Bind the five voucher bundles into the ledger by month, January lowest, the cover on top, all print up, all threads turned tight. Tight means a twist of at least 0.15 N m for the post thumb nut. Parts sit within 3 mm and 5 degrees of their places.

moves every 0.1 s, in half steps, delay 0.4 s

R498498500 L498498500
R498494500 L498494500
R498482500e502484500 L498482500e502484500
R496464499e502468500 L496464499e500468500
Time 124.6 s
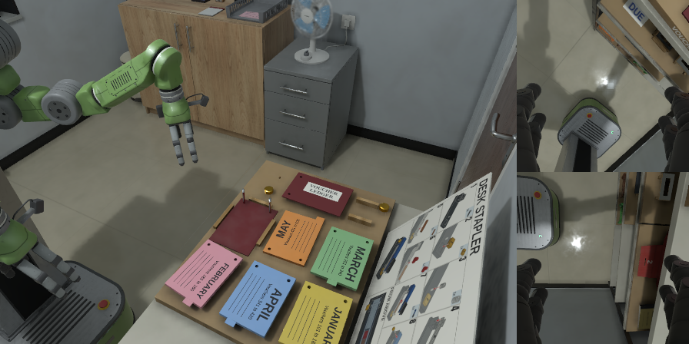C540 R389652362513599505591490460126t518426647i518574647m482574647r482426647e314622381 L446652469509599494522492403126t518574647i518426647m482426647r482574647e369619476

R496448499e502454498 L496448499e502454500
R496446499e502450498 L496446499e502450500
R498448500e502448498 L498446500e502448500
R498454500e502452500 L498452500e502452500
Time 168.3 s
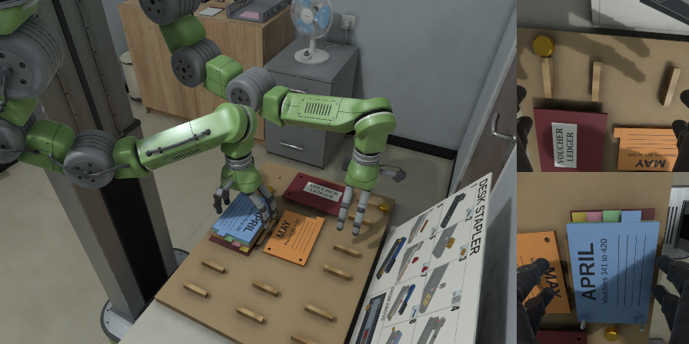C540 R489662411506600494412508547114t518435647i518565647m482565647r482435646e411614407 L557662416501600500458500409126t518586639i518414639m482414639r482586639e494605460

R506470377471500465500 L393512470
R506470377469500465500 L407510472
R508470378469500465500e463516514 L426506480
R508472380471500465500 L448504485
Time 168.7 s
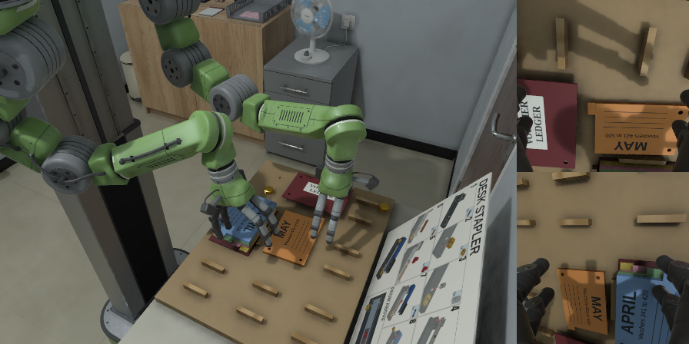C540 R491655388528593477417535543114t518435647i518565647m482565647r482435646e400617406 L539664411501600500458500409126t518586639i518414639m482414639r482586639e483610461

R507474384473500465500 L467504492
R505476397475502469500 L484500497
R504480417478502474500
R503486444485500481500
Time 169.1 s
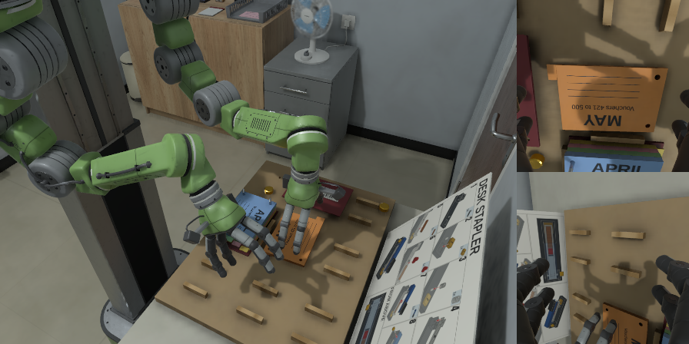C540 R493649362548578461428561533114t518435647i518565647m482565647r482435646e392621407 L522666406501600500458500409126t518586639i518414639m482414639r482586639e472615463

R502490466490500488500 L500500502
R500494486
hold
hold
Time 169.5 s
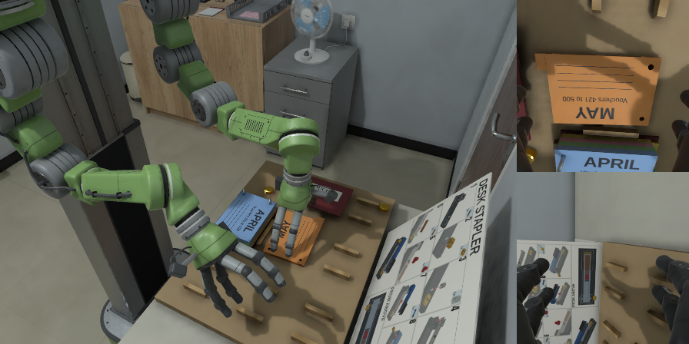C540 R494644342562561450442578522114t518435647i518565647m482565647r482435646e390624410 L519666405500600500458500409126t518586639i518414639m482414639r482586639e470616463

hold
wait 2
R501500504
hold
hold
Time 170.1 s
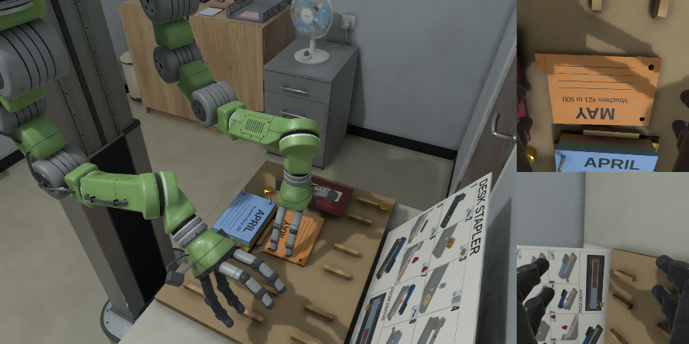C540 R495643339564557448444581520114t518435647i518565647m482565647r482435646e390625410 L519666405500600500458500409126t518586639i518414639m482414639r482586639e470616463

hold
L498510502
L497524504
L497536504
L499538504
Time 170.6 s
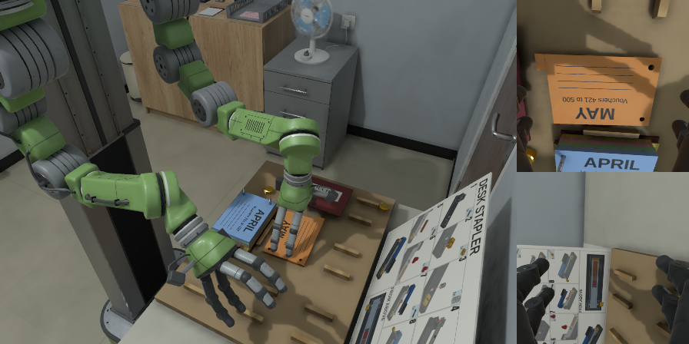C540 R495644339564557448444581520114t518435647i518565647m482565647r482435646e390625410 L519666405500600500458500409126t518586639i518414639m482414639r482586639e470616463

L500534502
L498528502
L498516502
hold
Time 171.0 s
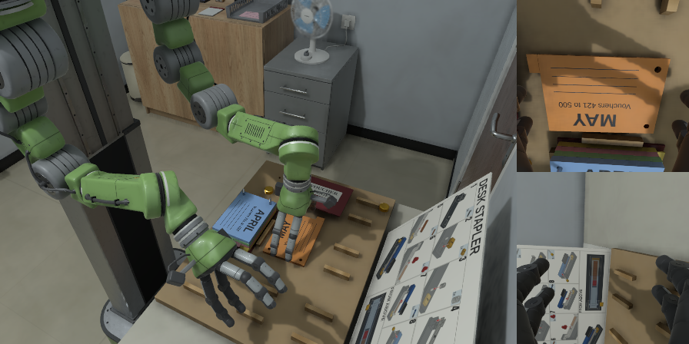C540 R495644339564557448444581520114t518435647i518565647m482565647r482435646e390625410 L519672405500600500458500409126t518586639i518414639m482414639r482586639e470617464

hold
L498500502500502500500t500498502i500503502m500503502r500498502
Lt500492505i500505503m500505503r500493505
Lt500495503i500505503m500505503r500490506
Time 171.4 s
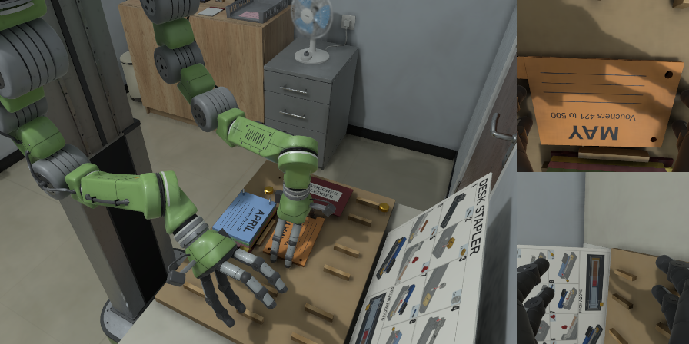C540 R495644339564557448444581520114t518435647i518565647m482565647r482435646e390625410 L519676405500600500458500409126t518586639i518414639m482414639r482586639e469620464

L500498502t500495503i500504503m500505503r500494504
Li500504503m500504503r500495503
Lt500497502i500499500m500499500r500499501
Lt500499500i500505502m500505502r500492503
Lt500493502i500514505m500514505r500484506
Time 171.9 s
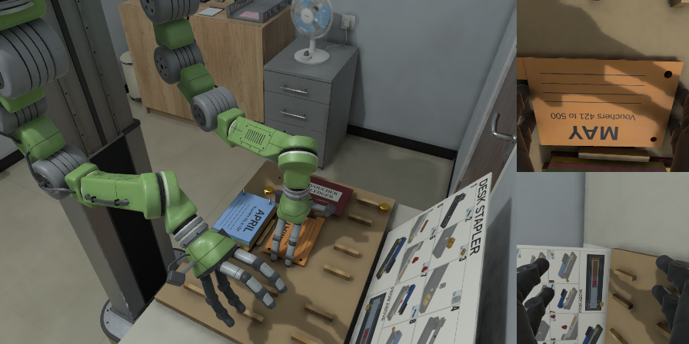C540 R495644339564557448444581520114t518435647i518565647m482565647r482435646e390625410 L519676405500600500457500410126t518581642i518418642m482418642r482581643e469620464

Lt500488504i500523507m500523507r500476507
Lt500487504i500523507r500475507
L498500502i500521507
L498494502
L498484502t500488505
L500470502
L500460502
L500462502
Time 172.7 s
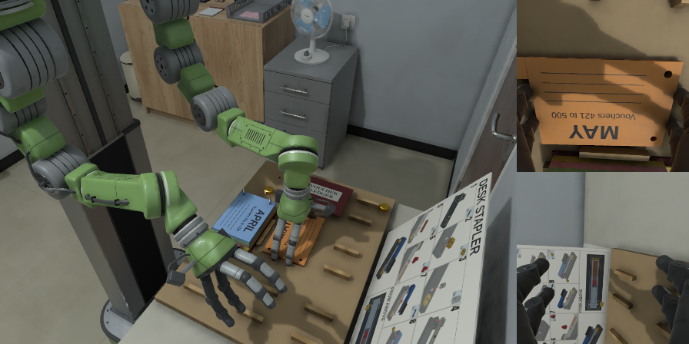C540 R495644339564557448444581520114t518435647i518565647m482565647r482435646e390625410 L519676405500600500458500409126t518579643i518421643m482420643r482579643e470620464

L500472502
L498486500
hold
hold
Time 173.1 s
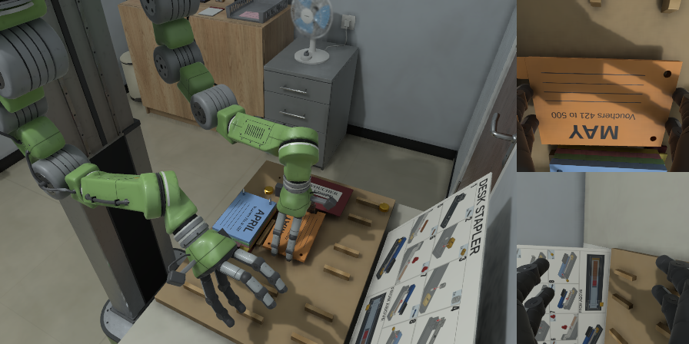C540 R495644339564557448444581520114t518435647i518565647m482565647r482435646e390625410 L519670405500600500458500409126t518579643i518420643m482420643r482579643e470618464

hold
L499486504
L497474504500496500500
L495462503500486500500
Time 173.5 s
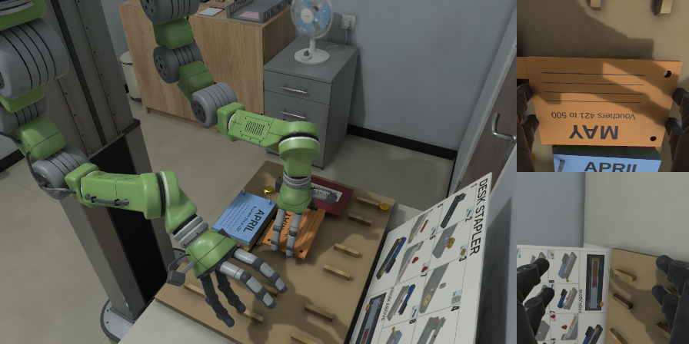C540 R495644339564557448444581520114t518435647i518565647m482565647r482435646e390625410 L519668405500600500458500409126t518579643i518420643m482420643r482579643e470616463

L489460504500474500500
L483468507500456500500
L478482511500440500500
L474490512500428500500
L471492513500420500500
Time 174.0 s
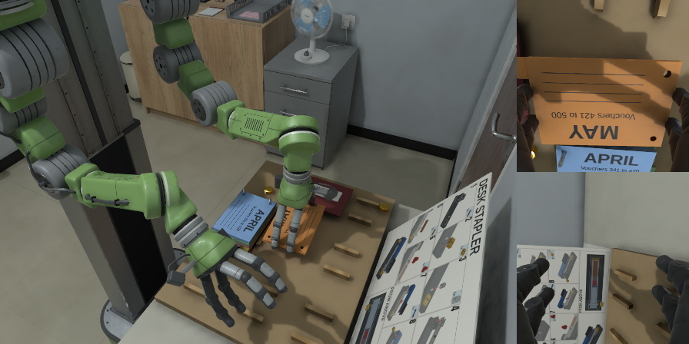C540 R495644339564557448444581520114t518435647i518565647m482565647r482435646e390625410 L519664405500600500461500408126t518579643i518420643m482420643r482579643e470615463

L469492513500416500500
L469492513500416500500
L469492513500416500500e484506512
Re500498500 L472492512500416500500e483494515
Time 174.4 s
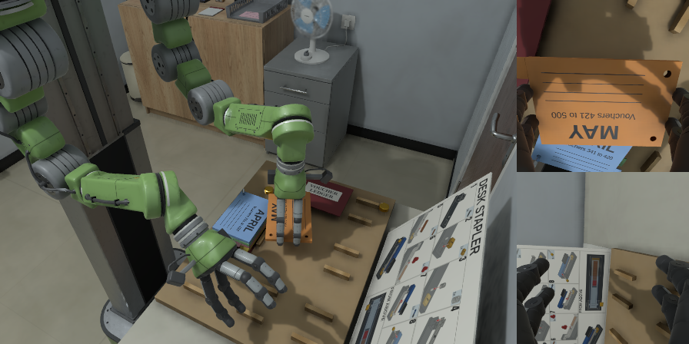C540 R495644339564557448444581520114t518435647i518565647m482565647r482435646e390625410 L515659407500600500499500400126t518579643i518420643m482420643r482579643e468616465

L471492513500416502500
L469492513500416502500
L469494513500416500500
L470492511502416500500
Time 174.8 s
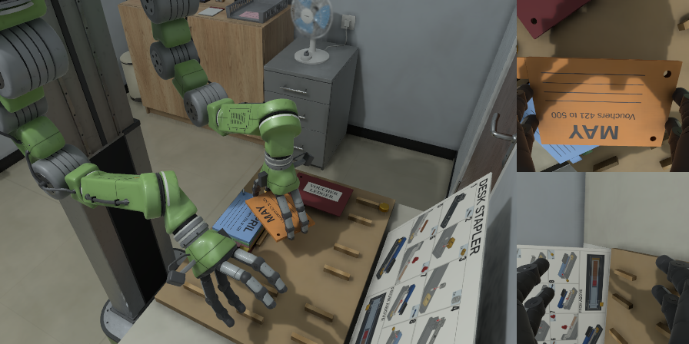C540 R495644339564557448444581520114t518435647i518565647m482565647r482435646e390625410 L509658409501600500556499417126t518579643i518420643m482420643r482579643e464618468

L472492512500416502500
L471492513500416502500
L471492513500418500500
L469490513502416500500
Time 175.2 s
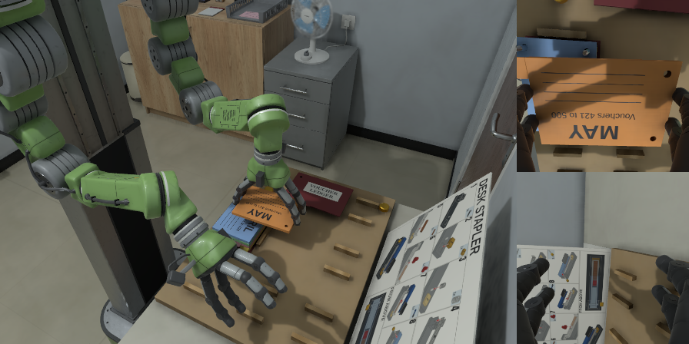C540 R495644339564557448444581520114t518435647i518565647m482565647r482435646e390625410 L503657412501600500593499463126t518579643i518420643m482420643r482579643e461619471

L469492513500416502500t500488504r500475508
L469492513500418502500
L474492512500424500500
L476498510502432500500
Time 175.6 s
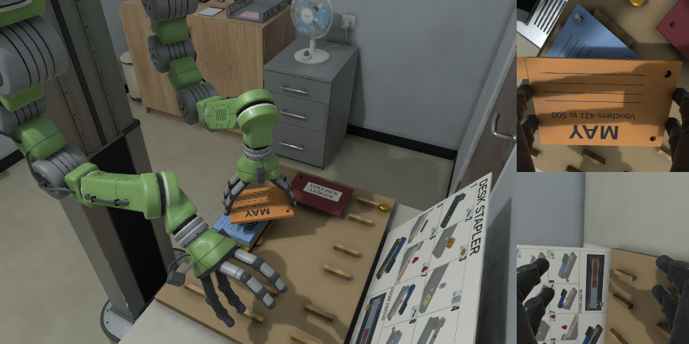C540 R495644339564557448444581520114t518435647i518565647m482565647r482435646e390625410 L497655414501600500598499522126t518579643i518420643m482420643r482579643e458621474

L483514507500448502500
L487528506500464502500
L493534505500482500500
L496528501500494500500
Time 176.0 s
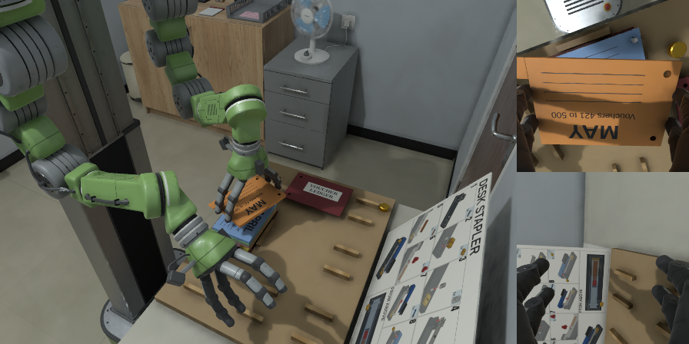C540 R495644339564557448444581520114t518435647i518565647m482565647r482435646e390625410 L491653416500600500570500572126t518579643i518420643m482420643r482579644e455619478

L498516502
hold
hold
hold
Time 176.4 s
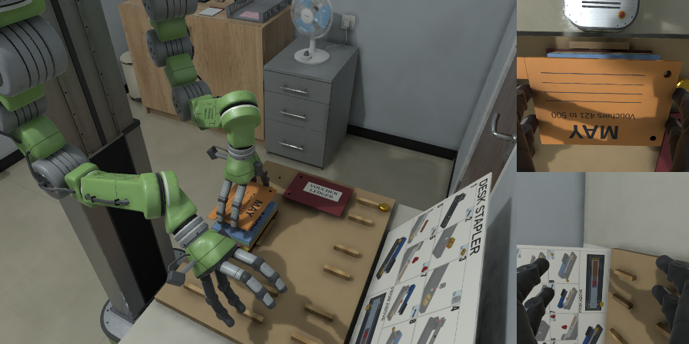C540 R495644339564557448444581520114t518435647i518565647m482565647r482435646e390625410 L489658417499600500547500588126t518579643i518420643m482420643r482579644e453623479

L500502502
L500506502500500498500
L500508502
L498510502e497504504
L498512502e497502504
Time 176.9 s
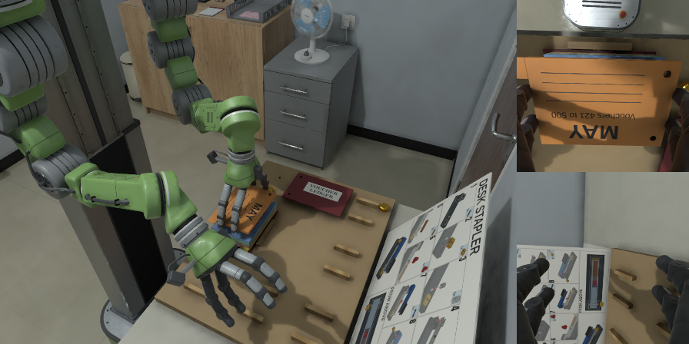C540 R495644339564557448444581520114t518435647i518565647m482565647r482435646e390625410 L489660417499600500547500588126t518579643i518420643m482420643r482579644e453625480

L498512502e497502504
R498498502 L498514502e497504506
L500516502e497504506
L500516502e497504506
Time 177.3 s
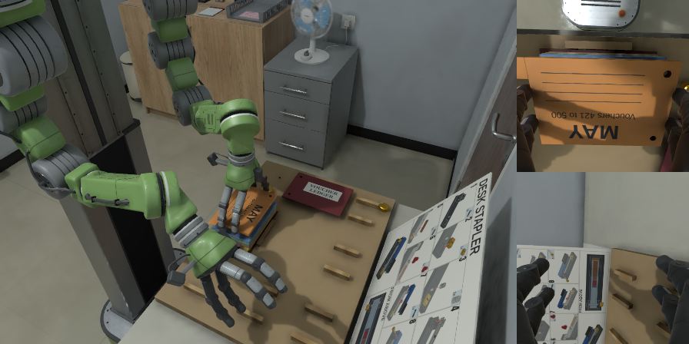C540 R495644339564557448444581520114t518435647i518565647m482565647r482435646e390625410 L489662417500600501547500588126t518579643i518420643m482420643r482579644e453626480

L500512502t500491503i500515505m500515505r500481506
L498506502t500497501i500505502m500505502r500494502
Lt500501500i500499500m500499500r500501500
Lt500501499i500499499m500499499r500501499
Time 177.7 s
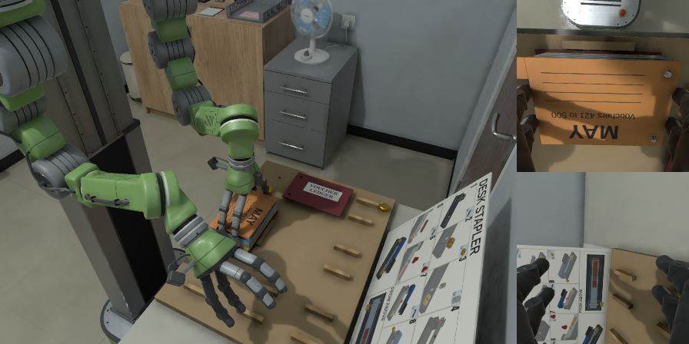C540 R495644339564557448444581520114t518435647i518565647m482565647r482435646e390625410 L489665417500600500547500588126t518579643i518420643m482420643r482579644e452626481

Lt500502499i500499499m500499499r500502499
Lt500502498i500498498m500498498r500502498
Lt500506497i500495497m500495497r500506496
Lt500505497m500495497r500505497
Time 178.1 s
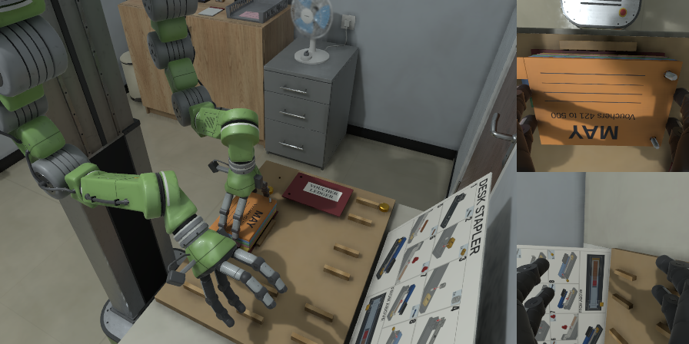C540 R495644339564557448444581520114t518435647i518565647m482565647r482435646e390625410 L489667417500600500547500588126t518581642i518418642m482418642r482581643e452627481

Lt500503498i500497498m500497498
Lm500499500r500501499
hold
hold
hold
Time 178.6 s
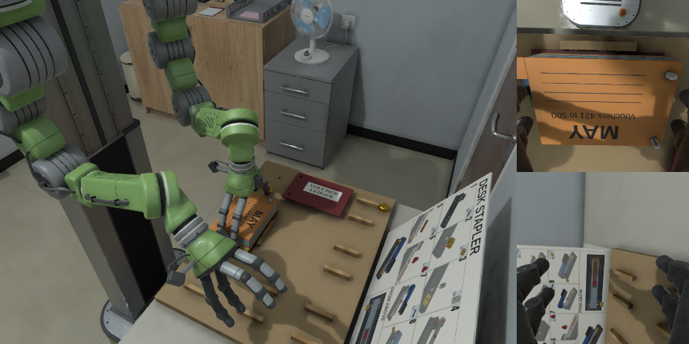C540 R495644339564557448444581520114t518435647i518565647m482565647r482435646e390625410 L489667417500600500547500588126t518586639i518414639m482414639r482586640e452627481

L500488502
L503476505t500498502i500502502m500504503r500498502
Re500502500 L518470513t500492505i500507505m500510506r500492505e504474501
L537472522t500488507i500511507m500514507r500488507
L565482533t500489506i500513506m500514505r500487506
L588496545t500492504i500512504m500505503r500489504
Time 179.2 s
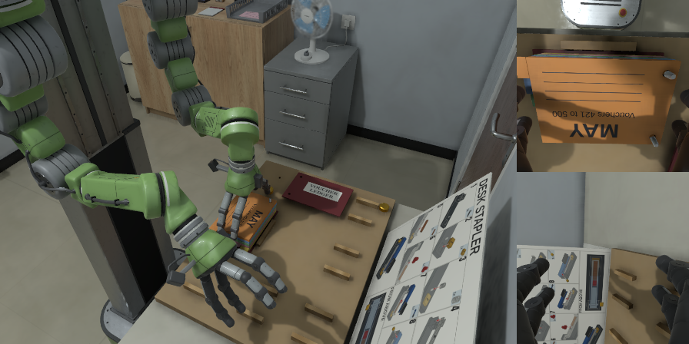C540 R495644339564557448444581520114t518435647i518565647m482565647r482435646e390625410 L489666417500600500547500588126t518586639i518414639m482414639r482586639e452627481

L603502552t500494501i500504502m500503501r500497502
L609504555i500504500m500502500r500497500
L612502555t500504498i500507502m500509502r500493502
L609502555t500504500i500502500m500501500r500498500
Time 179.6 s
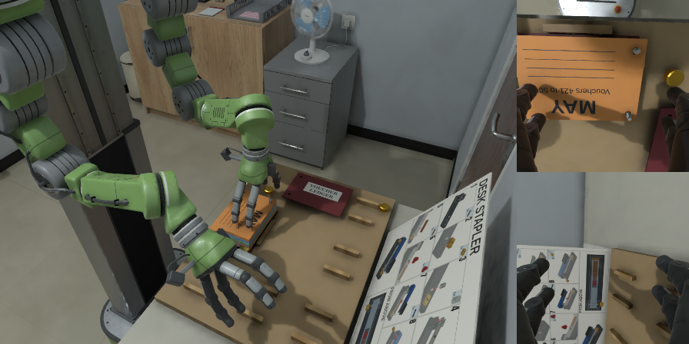C540 R495644339564557448444581520114t518435647i518565647m482565647r482435646e390625410 L499661422500600500547500588126t518574646i518425645m482428646r482574646e454622481

L597502549t500499501
L580502542500502498500t500492502i500506501m500505501r500494501
L556500530t500497500i500499499m500499499r500501499
L536498518t500497501i500504501m500505501r500495501
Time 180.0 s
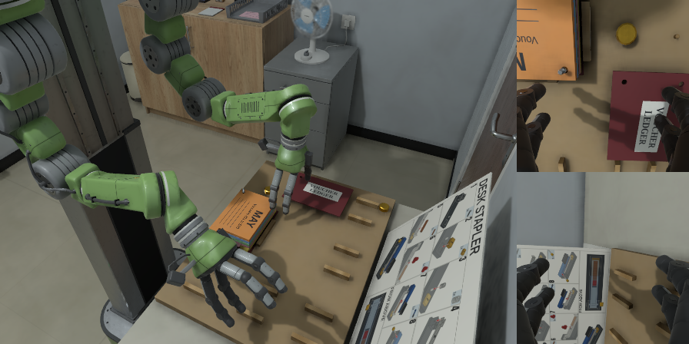C540 R495644339564557448444581520114t518435647i518565647m482565647r482435646e390625410 L521662433499600500547500588124t518572646i518432647m482432647r482568647e462621479

L515498509t500502499i500496499m500496499r500504499
hold
hold
hold
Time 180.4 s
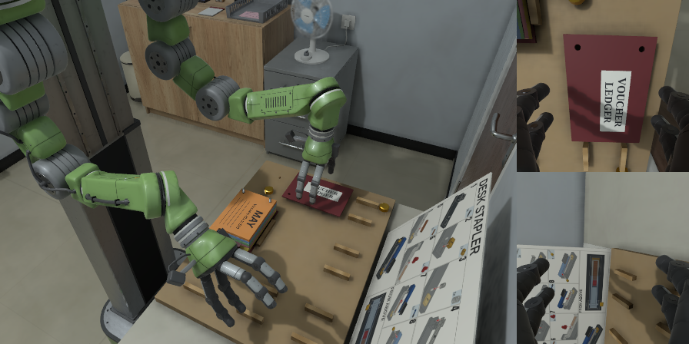C540 R495644339564557448444581520114t518435647i518565647m482565647r482435646e390625410 L536663440499600500548500588119t518568647i518434647m482433648r482566647e471619477

hold
hold
L498500500
L498500498
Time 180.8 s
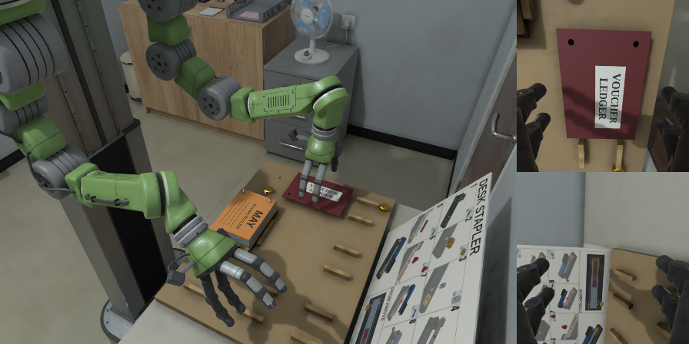C540 R495643339564557448444581520114t518435647i518565647m482565647r482435646e390625410 L538663441500600500548500588123t518570647i518431647m482431647r482569647e473619477

hold
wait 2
Re504514499 L500510502498500498500e500516500
L500522502
L498536502
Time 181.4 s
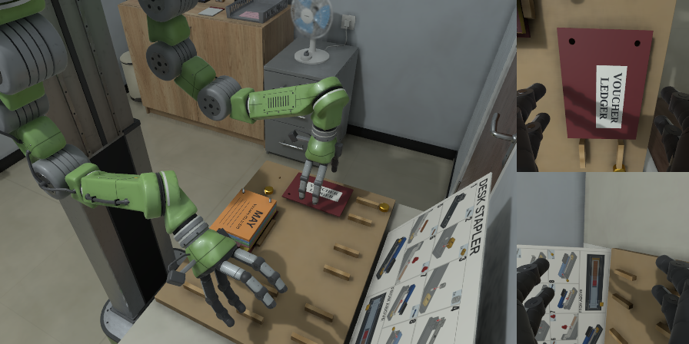C540 R495643339564557448444581520114t518435647i518565647m482565647r482435646e390625410 L538663440500600500548500588123t518570647i518431647m482430647r482569647e473619477

L500534500
L498536500
L500526500
L498516502
hold
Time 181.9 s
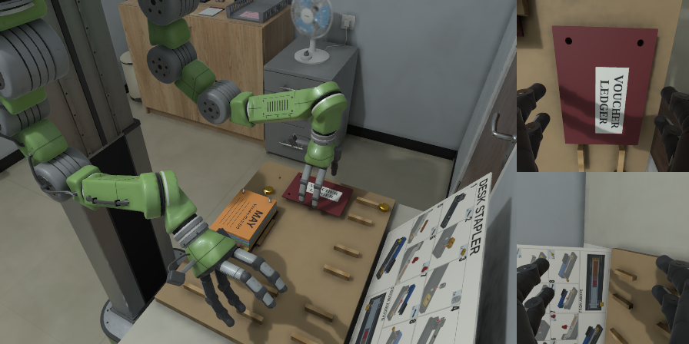C540 R495643339564557448444581520114t518435647i518565647m482565647r482435646e391627410 L538667440501600500548500588123t518570647i518431647m482430647r482569647e472622477

L498500502
Lt500496500i500503500m500502500r500498500
Lt500493500i500505500m500508500r500492500
Li500505500m500510500r500495500
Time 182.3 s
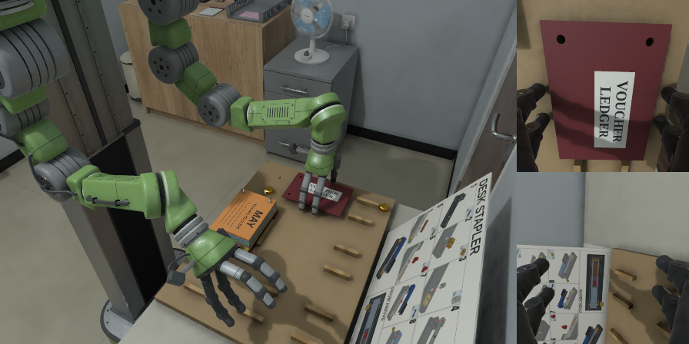C540 R495643339564557448444581520114t518435647i518565647m482565647r482435646e391627410 L538673440501600500548500588123t518570647i518431647m482430647r482569647e471625478

Li500505500m500504500r500496500
Lt500503500i500505500m500498500r500501500
Lt500497502i500507502m500507502r500491502
Lt500490503i500515503m500517503r500482503
Lt500484503i500523503m500525502r500474503
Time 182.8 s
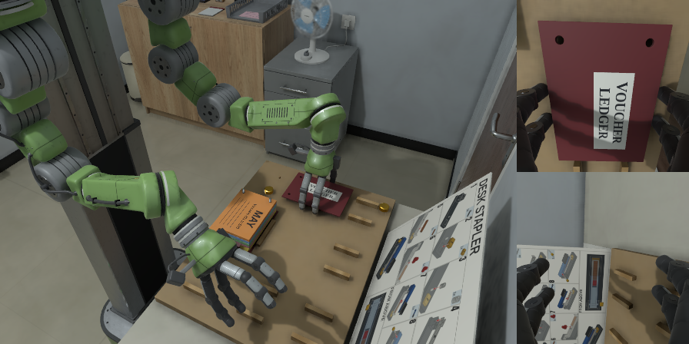C540 R495643339564557448444581520114t518435647i518565647m482565647r482435646e391627410 L538673440501600500548500588113t518564647i518435647m482436647r482564647e471625478

L498498500t500486502i500524502
L498492500i500523502r500476502
L498482502
L498470502
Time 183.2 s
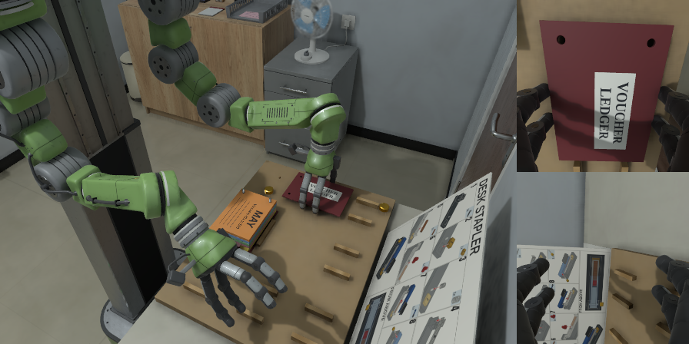C540 R495643339564557448444581520114t518435647i518565647m482565647r482435646e391627410 L538673440501600500548500588110t518564647i518438647m482438647r482564647e471625478

L498460502
L500464500
L500474502
L500486502
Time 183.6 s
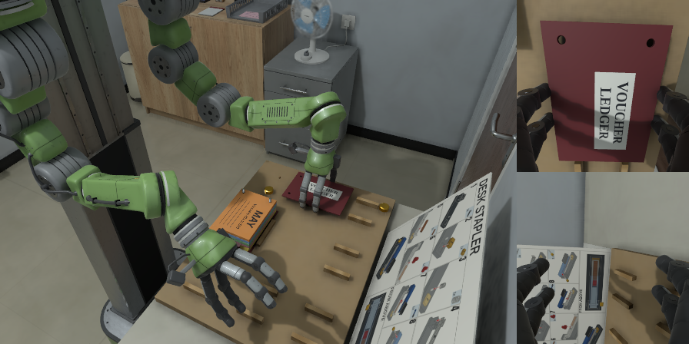C540 R495644339564557448444581520114t518435647i518565647m482565647r482435646e391627410 L538672440501600500548500588109t518563648i518439647m482439648r482563647e471624478

hold
L498498500
hold
L498496502
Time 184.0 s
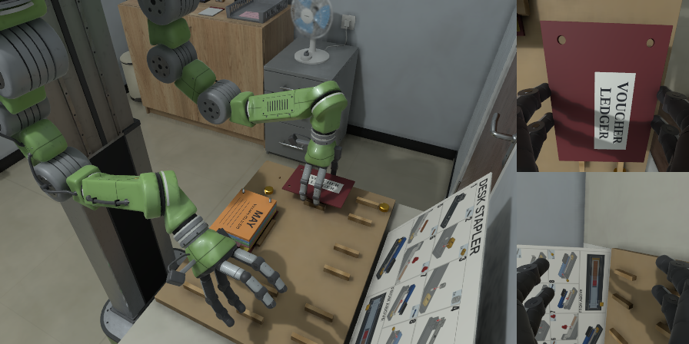C540 R495643339564557448444581520114t518435647i518565647m482565647r482435646e391627410 L538665440501600499548500588109t518563648i518439647m482439648r482563647e472622477

L498486502
L496474499500502500500
L487466494500512500500
L474462488500522500500
L455474480502538500500
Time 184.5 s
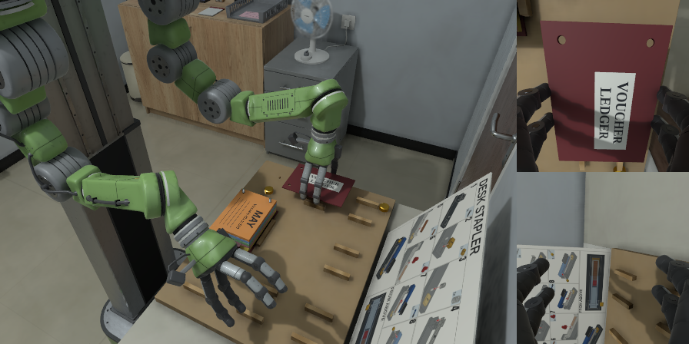C540 R495643339564557448444581520114t518435647i518565647m482565647r482435646e391627410 L538664440501600500548500588109t518563648i518439647m482439648r482563647e472621477

L438488471502552500500
L423498463500568500500
L412500457500578502500
L404500456502584502500
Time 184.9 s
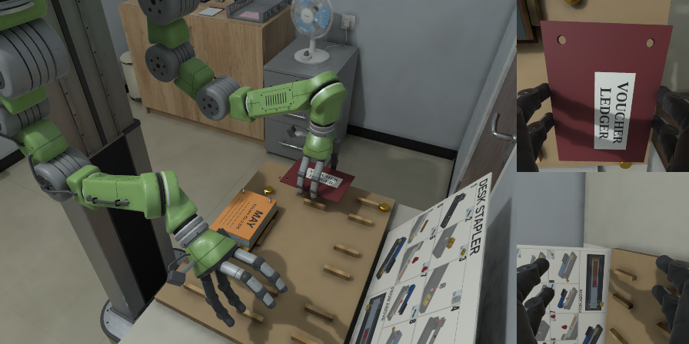C540 R495644339564557448444581520114t518435647i518565647m482565647r482435646e391627410 L536658439501600499555500584109t518563648i518439647m482439648r482563647e471618477

L402500453502584502500
L404500454500584502500
L406500454500584502500
L415500460500576502500
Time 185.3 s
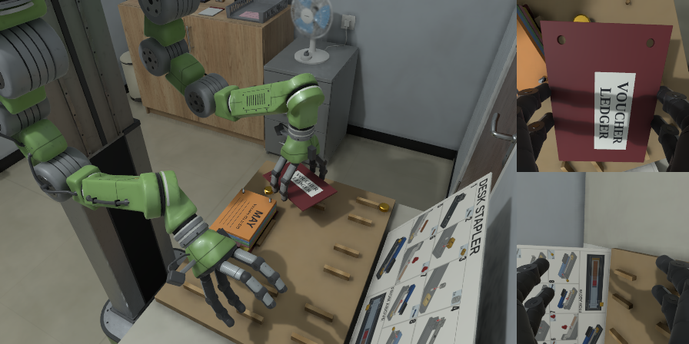C540 R495643339564557448444581520114t518435647i518565647m482565647r482435646e391627410 L521657432501600500586499552109t518563648i518439647m482439648r482563647e463617478

L425500465500564502500
L441502474500550502500
L456506483500536500500
L475516490498522500500
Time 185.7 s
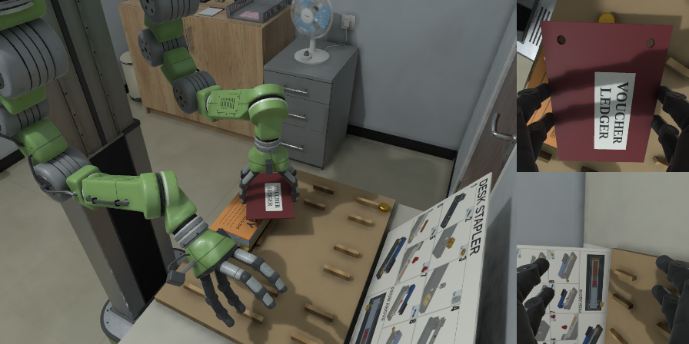C540 R495643339564557448444581520114t518435647i518565647m482565647r482435646e391627410 L502657422501600501600499494109t518563648i518439647m482439648r482563647e455616480

L488522496498510502500
L496516499
L498504502
hold
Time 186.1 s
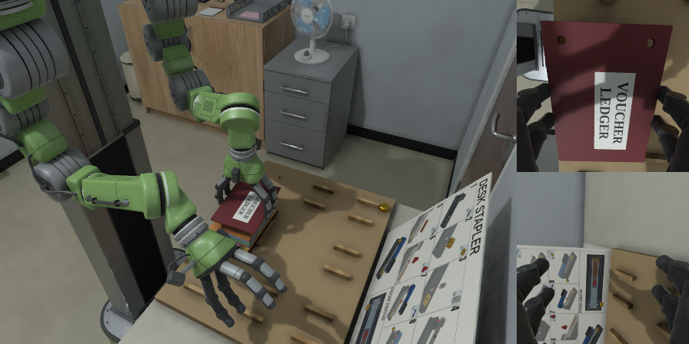C540 R495644339564557448444581520114t518435647i518565647m482565647r482435646e391627410 L489658416501600501590500457109t518563648i518439647m482439648r482563647e452615481

hold
hold
hold
L499498504
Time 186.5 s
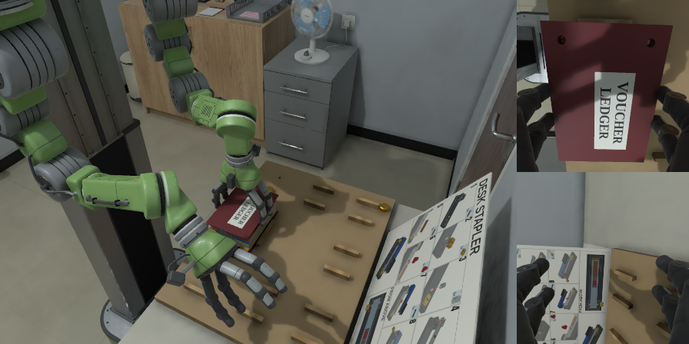C540 R495644339564557448444581520114t518435647i518565647m482565647r482435646e391627410 L488661416500600500588500453109t518563648i518439647m482439648r482563647e452617481

hold
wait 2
L498502502500500498500
L498504502
L498508502
